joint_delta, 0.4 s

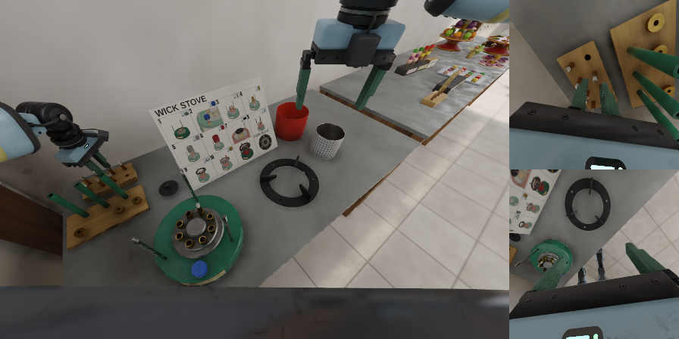R joints 142 30 -93 89 -66 101 -119, 499 -146 373, 0 0 -100, 0 -100 0, 110. L joints 121 58 -115 65 -79 73 -86, 559 529 93, 2 1 -100, -100 1 -2, 23. Torso joints 421. Base. Camera 183 0 544, 64 0 -77, 1 -100 0

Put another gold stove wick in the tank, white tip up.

R500500500499500500500500 L485492500489503492502500 B500500500
